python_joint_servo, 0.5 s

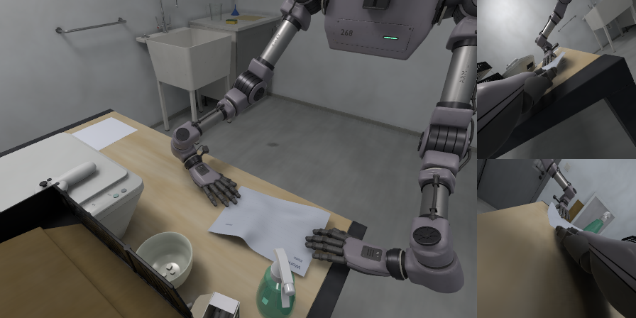R joints 27 17 50 74 -85 -101, 502 -258 698, 7 34 -94, 15 92 35, 33, tips 55 104 74, 31 146 92, 5 157 97, -20 148 94, -44 123 85. L joints 24 8 60 65 -87 -95, 504 162 711, 3 -35 -93, -6 93 -35, 26, tips 55 -104 74, 30 -141 97, 5 -148 108, -20 -145 97, -44 -122 85. Torso joints 444. Base. Camera 966 171 1347, -64 -47 -61, -59 81 -1
right.servo_j([0.466, 0.304, 0.872, 1.285, -1.482, -1.770])
right.gripper.move(0.033)
right.move_thumb(0.055, 0.104, 0.074)
right.move_index(0.031, 0.146, 0.092)
right.move_middle(0.005, 0.157, 0.097)
right.move_ring(-0.020, 0.148, 0.094)
right.move_little(-0.044, 0.123, 0.085)
left.servo_j([0.426, 0.142, 1.041, 1.140, -1.516, -1.660])
left.gripper.move(0.026)
left.move_thumb(0.055, -0.104, 0.074)
left.move_index(0.030, -0.141, 0.097)
left.move_middle(0.005, -0.148, 0.108)
left.move_ring(-0.020, -0.145, 0.097)
left.move_little(-0.044, -0.122, 0.085)
torso.move(0.444)
base.move(0.000, 0.000, 0.000)

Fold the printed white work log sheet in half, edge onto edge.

right.servo_j([0.458, 0.299, 0.882, 1.257, -1.473, -1.749])
right.gripper.move(0.017)
right.move_index(0.030, 0.140, 0.101)
right.move_middle(0.005, 0.151, 0.105)
right.move_ring(-0.019, 0.142, 0.100)
right.move_little(-0.044, 0.124, 0.084)
left.servo_j([0.367, 0.229, 1.194, 1.189, -1.552, -1.557])
left.move_index(0.030, -0.142, 0.097)
